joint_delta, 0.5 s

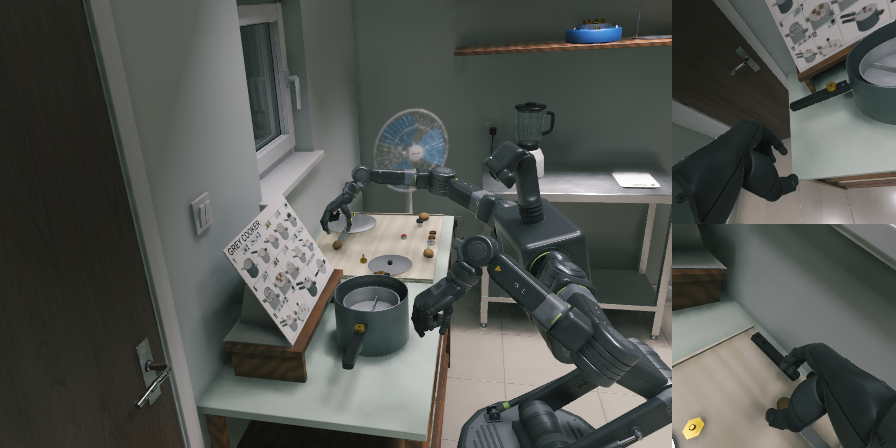R joints 119 65 -100 65 105 -61 -3, 622 -477 116, -1 16 -99, 100 7 0, 60, tips 15 9 124, 23 84 126, 6 84 125, -10 40 66, -21 40 60. L joints 123 84 -74 124 86 -93 44, 419 363 203, 0 0 -100, -100 -9 0, 19, tips 15 -23 125, 15 -70 125, 6 -43 75, -10 -40 66, -22 -39 60. Torso joints 155. Base. Camera 604 1409 911, 1 -93 -38, -100 2 -7

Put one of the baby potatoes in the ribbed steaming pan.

R434486494389560542413500t500500500i500500500m500499500r500500500l500500500 L499501499501499502500501t500500500i500500501m500500500r500500501l500499500 T501 B500500500
